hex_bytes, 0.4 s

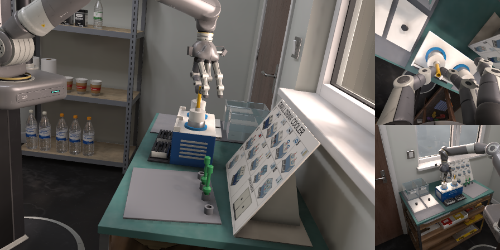R 78 270 1302, 3 100 -6, 45 -7 -89, 4, tips 0 -14 174, 30 94 176, 0 13 177, -30 94 176. Base. Camera 507, 3 31 95, 99 -11 0

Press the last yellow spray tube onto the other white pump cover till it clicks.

8017FF810800800800F278006528DE800800800800A829A7800800800800800800
